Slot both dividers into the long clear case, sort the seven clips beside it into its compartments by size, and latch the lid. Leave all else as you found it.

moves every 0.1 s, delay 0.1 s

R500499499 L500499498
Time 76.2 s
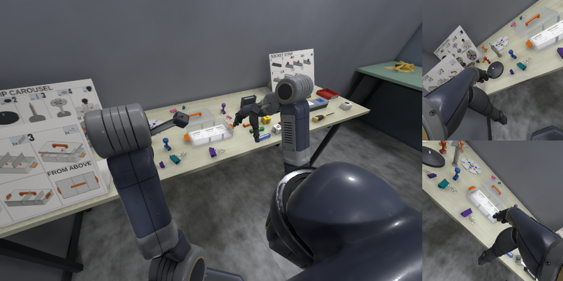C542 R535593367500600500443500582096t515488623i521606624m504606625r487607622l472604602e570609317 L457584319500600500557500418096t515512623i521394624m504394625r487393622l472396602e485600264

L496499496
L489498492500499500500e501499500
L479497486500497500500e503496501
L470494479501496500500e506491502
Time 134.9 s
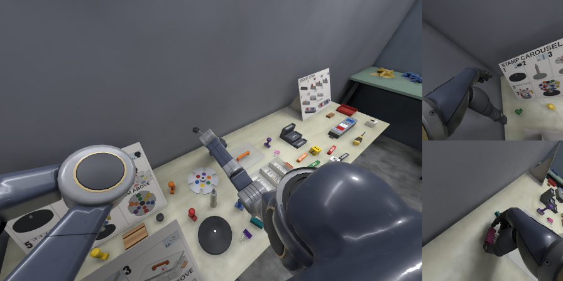C542 R507662406487599510562500578027t515518625i515577626m506544574r490540566l479539559e539622313 L379572267500600500581500442096t515512623i521394624m504394625r487393622l472396602e458552285

Rt500505500i500492500
Ri500492499
Rt500501499i500496499
R500498498t500505499i501492498
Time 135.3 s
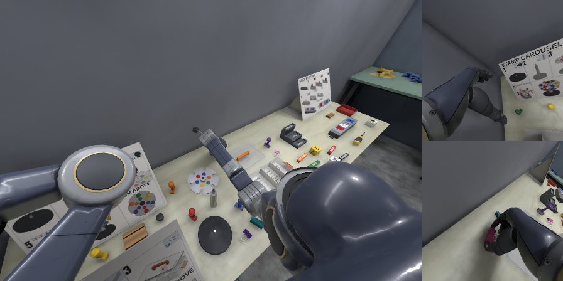C542 R507662406487599510562500578022t515520625i515572626m506544574r490540566l479539559e539622313 L379572267500600500581500442096t515512623i521394624m504394625r487393622l472396602e458552285

R500491498t501510498i502489498m500500497r500500497l500500498
R501481498t501514497i502487497l501500497
R502475498500499500500m500500497
R504470496500495500500m500500497r500500497l501501497
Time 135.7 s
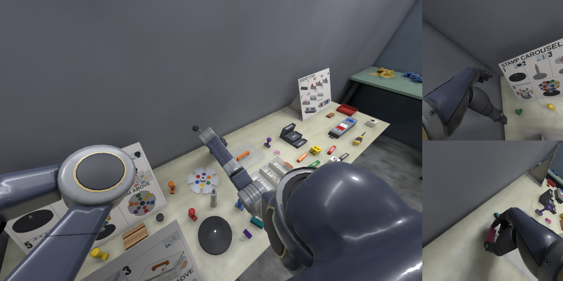C542 R507657406487599510562501578021t515521624i516571625m506544571r490540563l479539557e539622313 L379572267500600500581500442096t515512623i521394624m504394625r487393622l472396602e458552285

R508463494500489500500t501511498m500500497
R516461489500484500500m500500497r500500497l500500498
R525464483500481500500m500500497r500500497l500500498
R533472478500479500500e524508483
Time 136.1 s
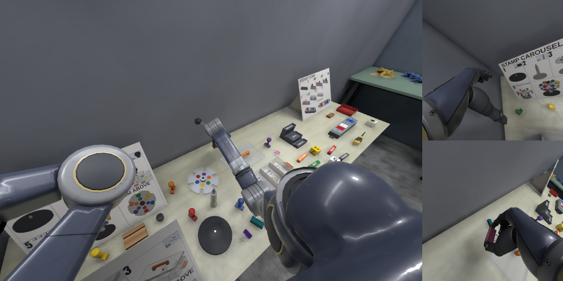C542 R512642402485599507547500589021t515521624i516570625m506544568r491540560l479540555e545623311 L379572267500600500581500442096t515512623i521394624m504394625r487393622l472396602e458552285

R539482474500479500500m500500497r500501497l500501498e524510478
R541491472500480500500
R542496471500480500500
R542498471500481500500m500501498r499501499l500501499
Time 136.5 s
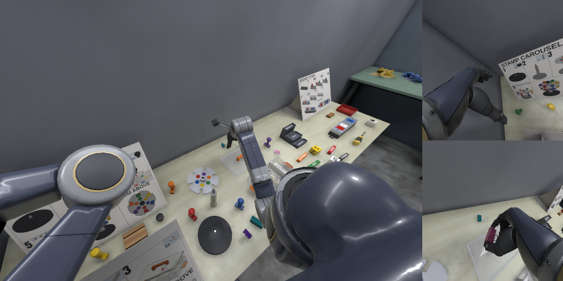C542 R529635391483599503517500598021t515521624i515570625m506544565r491541557l479541552e553628299 L379572267500600500581500442096t515512623i521394624m504394625r487393622l472396602e457552285

R542499471499481500500
R542500471499481500500
R543500471500481500500r500502499
R542501471500481500500
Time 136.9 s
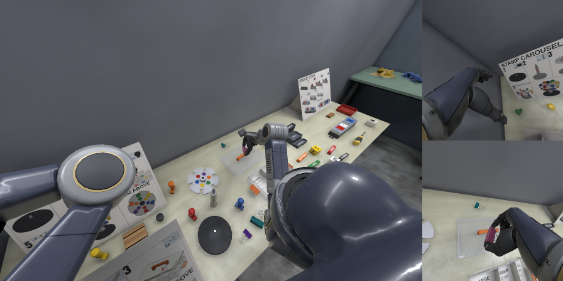C542 R548635379483599498489500599021t515521624i515570625m506545563r490542556l478541552e557630291 L379572267500600500581500442096t515512623i521394624m504394625r487393622l472396602e457552285

R542503471499480500500
R540509473500480499500e517496494
R537517475500480499500
R530524479499482500500
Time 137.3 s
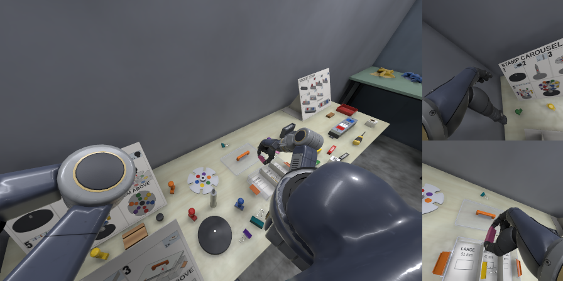C542 R566638367485599494460500592021t515521624i515570625m506545563r490543556l478541551e563629288 L379572267500600500581500442096t515512623i521394624m504394625r487393622l472396602e457552285

R520527486500486500500
R510527492500491500500
R504525496
R501521498500499499500
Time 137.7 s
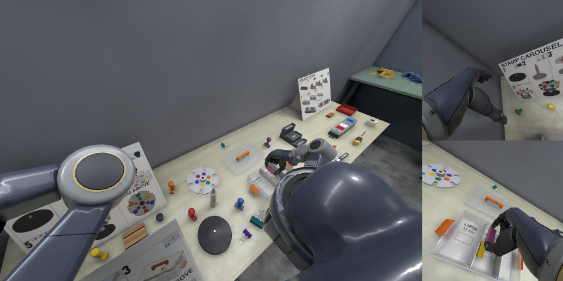C542 R573650362485598490444500583021t515521624i515570625m506545563r490543556l478541551e563629286 L379572267500600500581500442096t515512623i521394624m504394625r487393622l472396602e457552285

R500518498
R500512499t500506499i500494499
R500505499t501500500i500499500
R500501499t500499500i500502500
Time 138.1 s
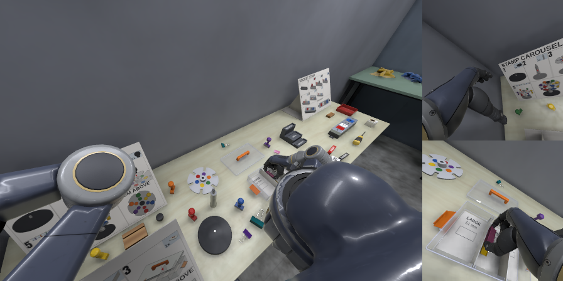C542 R574657362486599490444500583022t515521624i515571625m506545563r490543556l478541551e562630285 L379572267500600500581500442096t515512623i521394624m504394625r487393622l472396602e457552285

Rt500497500i500503500
Rt500497500i501504500
Rt500496500
Rt500498500i500503500m500500502r500499501l500499501
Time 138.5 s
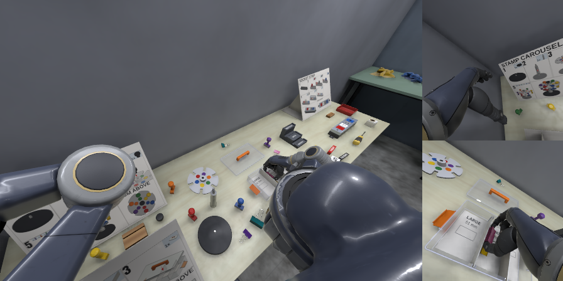C542 R574657362486599490444500583027t515518624i516575626m506545563r490543556l478541551e561630285 L379572267499600500581500442096t515512623i521394624m504394625r487393622l472396602e457552285

Rm500499505r500499502l500499504
Rm500498507r500498506l500499503
Rm500499507r500499504l501498504
Rm500500506r500497504l501498503
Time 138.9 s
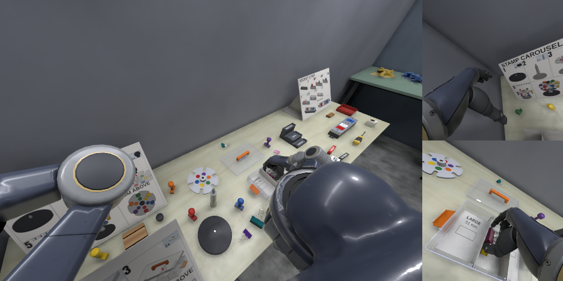C542 R574657362486599490444500583029t515516624i515577625m506543569r490541560l478540555e561630285 L379572267499600500581500442096t515512623i521394624m504394625r487393622l472396602e457552285

Rr500498503l501499503
Rr500499503
R499497499m500500501r500500502l500500502
R499490499m500500501r500500502
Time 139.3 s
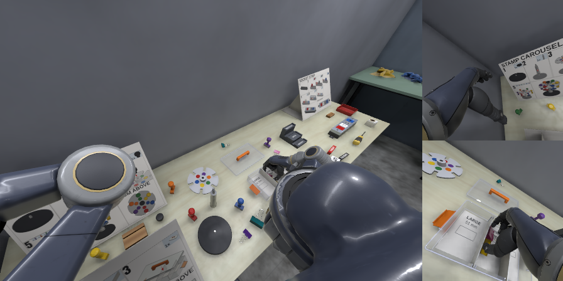C542 R574657362486599490444500583029t515516624i515577625m506544573r490539564l479539558e561630285 L379572267499600500581500442096t515512623i521394624m504394625r487393622l472396602e457552285

R499481499r500500502
R497474501r500501501
R493471507500501500500r500501501
R482474518500504500500
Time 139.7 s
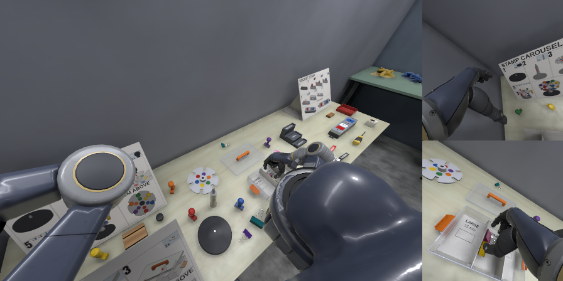C542 R573648363486599490444500583029t515516624i515577625m506544574r490540566l479539559e564629288 L379572267499600500581500442096t515512623i521394624m504394625r487393622l472396602e457552285

R472480528500506500500
R466488534500507500500
R464493537500507500500e499494518
R463497538501507500500e498493518
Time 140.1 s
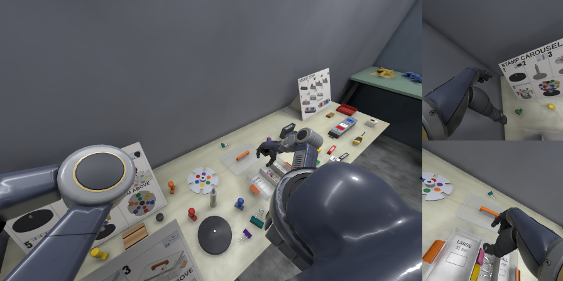C542 R560641376486599491452501588029t515516624i515577625m506544574r490540566l479539559e564626295 L379572268499600500581500442096t515512623i521394624m504394625r487393622l472396602e457552285

R463499538501507500500e495493520
R463500538501508500500e493492523
R463500538501508500500e492490524
R463499538501507500500e491488526
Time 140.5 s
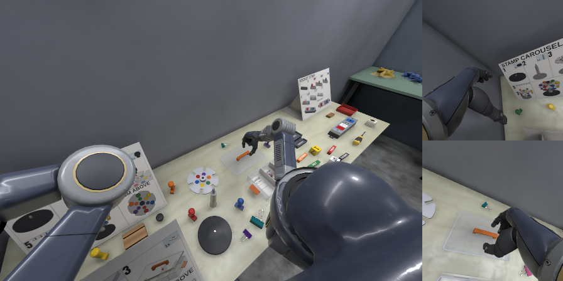C542 R544641393485599493462501592029t515516624i515577625m506544574r490540566l479539559e561622305 L379572267499600500581500442096t515512623i521394624m504394625r487393622l472396602e457552285

R463500537501507500500
R463503537501508500500
R465508537501508500500
R469516532501507500500
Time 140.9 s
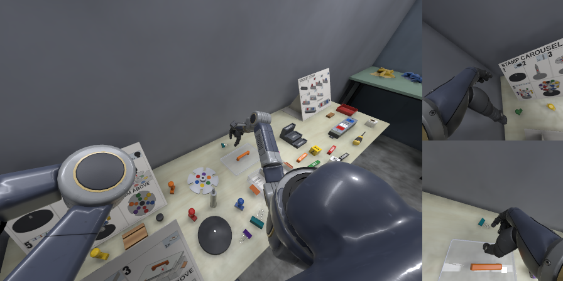C542 R528642410484599494472501596029t515516624i515577625m506544574r490540566l479539559e555616317 L379572267499600500581500442096t515512623i521394624m504394625r487393622l472396602e457552285

R476523525501506500500
R487524514501504500500
R496518504
R500510499
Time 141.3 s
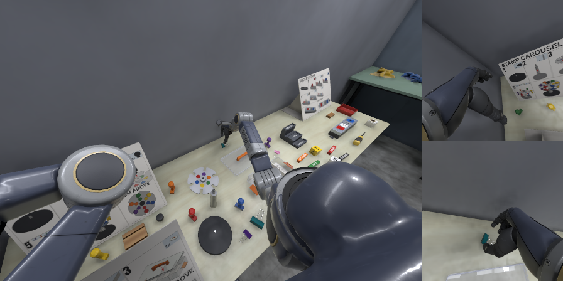C542 R519651419483599495479501598029t515516624i515577625m506544574r490540566l479539559e551614321 L379572267500600500581500442096t515512623i521394624m504394625r487393622l472396602e458552284

hold
hold
hold
R501504498
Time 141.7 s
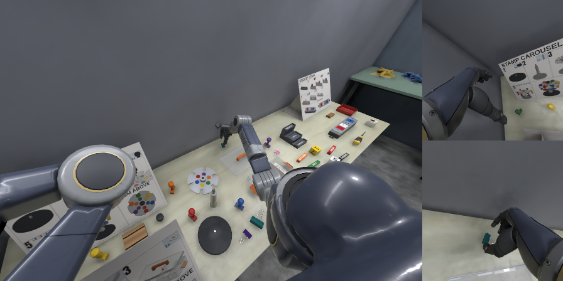C542 R519653420483599496479500598029t515516624i515577625m506544574r490540566l479539559e550614321 L379572267499600500581500442096t515512623i521394624m504394625r487393622l472396602e457552285

R501508498
R501513498
R501516498
R501515498
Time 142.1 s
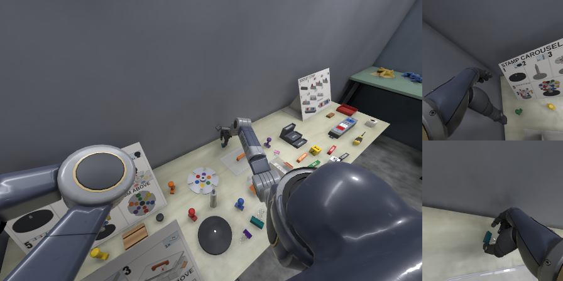C542 R520659419483599496479501598029t515516624i515577625m506544574r490540566l479539559e550615320 L379572267499600500581500442096t515512623i521394624m504394625r487393622l472396602e457552285

R500510498t500504500i500496500
R500505498t500505500i500495500
R500501499i500495500
R500500499t500504500i500495500
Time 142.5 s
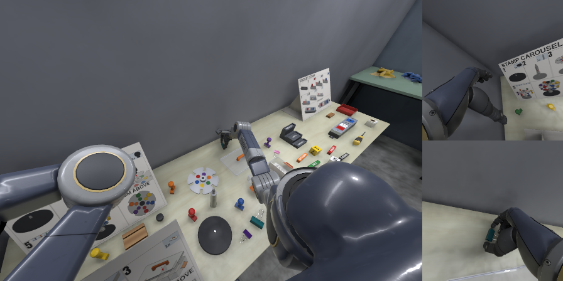C542 R520662419483599496479500598023t515520624i515573626m506544574r490540566l479539559e550616320 L379572267500600500581500442096t515512623i521394624m504394625r487393622l472396602e457552285

R500501499t500504500i500495500
Ri500495500
R500501498t500504500i500494500
Rt500505500i500494500
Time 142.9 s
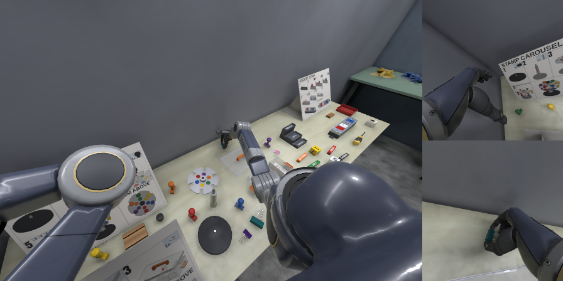C542 R520662420483599496479500598019t516522624i515568626m506544574r490540566l479539559e549616320 L379572267499600500581500442096t515512623i521394624m504394625r487393622l472396602e458552285

Ri500494500
R500500498t499503500i500495499
R500494497t500507498i501492497m500500498r500500498l500501499
R500485497t501511497i502487496m500500497r500500497l501500497
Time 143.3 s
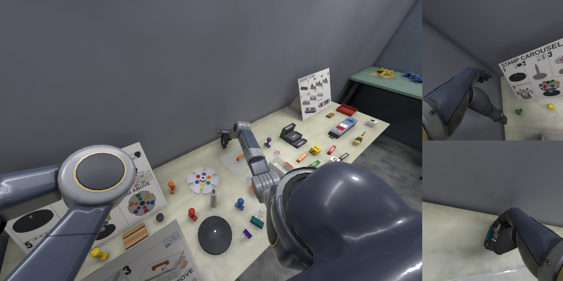C542 R520661419483599496479500598017t515523625i515566626m506544574r490540566l478539559e550616319 L379572267500600500581500442096t515512623i521394624m504394625r487393622l472396602e458552285

R502476498501499500500t501512497i501489497m500500497l501501497
R505471496t501513497i501489497m500500497r500500497e508496503
R512466490500497500500t501509498i501492498m500500497r500500497l501501498
R520465483499495500500t500506499i501495499m500500497l500500498
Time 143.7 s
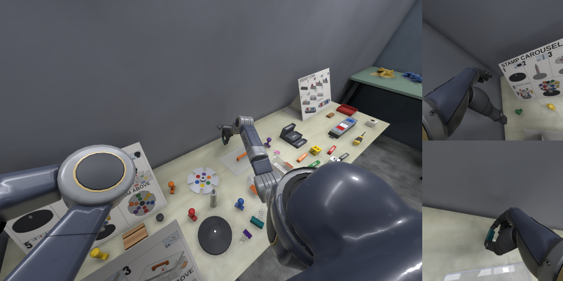C542 R522651418484599497478500597016t515524624i515566625m506544570r490540562l479540556e552615319 L379572267500600500581500442096t515512623i521394624m504394625r487393622l472396602e458552285

R530473476499494500500i501494499m500500497r500500497l500500498
R538482470500493501500t500507499i500493499m500500497r500501498l500501498
R543490468500493501500t501509498i501491498m500500497r500501498
R544496467499494500500t501510498i501490497m500500497r499501498l500501498
